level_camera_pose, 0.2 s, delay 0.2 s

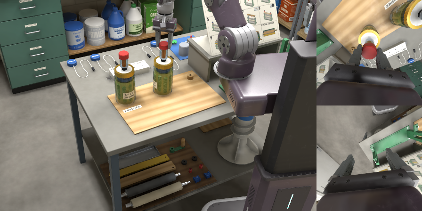R 692 737 1489, 0 100 0, -99 0 -15, 94. L 42 853 1489, 0 100 -1, -96 0 28, 43. Base. Camera 1879, 1 63 78, 100 -2 0
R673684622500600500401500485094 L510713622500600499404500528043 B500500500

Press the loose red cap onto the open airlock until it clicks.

L510715622500600500404500528028
